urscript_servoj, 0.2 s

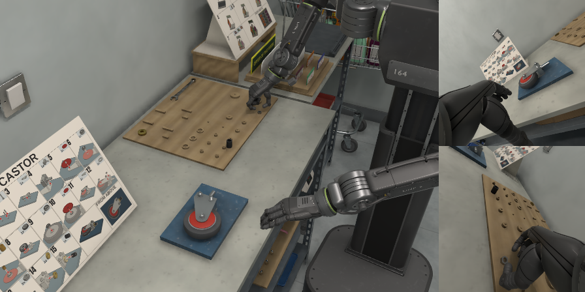R joints 83 147 -147 116 -31 -13 108, 44 -515 25, 0 0 -100, 78 -63 0, 15, tips 14 19 90, 14 56 91, 5 36 62, -9 34 55, -18 33 50. L joints 74 1 -102 55 104 -18 -24, 588 -168 117, 12 -27 -96, -41 87 -29, 81, tips 13 10 103, 18 -89 104, 3 -90 105, -11 -90 102, -24 -88 86. Torso joints 835. Base. Camera 1316 101 938, -68 -41 -61, -52 85 0
servoj([1.4523, 2.5611, -2.5601, 2.0217, -0.5469, -0.2194, 1.8904]) # right
rq_move(209) # right
set_thumb([0.014, 0.019, 0.090]) # right
set_index([0.014, 0.056, 0.091]) # right
set_middle([0.005, 0.036, 0.062]) # right
set_ring([-0.009, 0.034, 0.055]) # right
set_little([-0.018, 0.033, 0.050]) # right
servoj([1.2964, 0.0090, -1.7868, 0.9581, 1.8231, -0.3175, -0.4227]) # left
rq_move(0) # left
set_thumb([0.013, 0.010, 0.103]) # left
set_index([0.018, -0.089, 0.104]) # left
set_middle([0.003, -0.090, 0.105]) # left
set_ring([-0.011, -0.090, 0.102]) # left
set_little([-0.024, -0.088, 0.086]) # left
set_torso([0.835])
set_base([0.000, 0.000, 0.0000])

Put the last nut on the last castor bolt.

rq_move(218) # right
set_thumb([0.014, 0.021, 0.091]) # right
set_index([0.014, 0.057, 0.092]) # right
set_little([-0.018, 0.033, 0.051]) # right
set_base([0.000, 0.000, 0.0002])
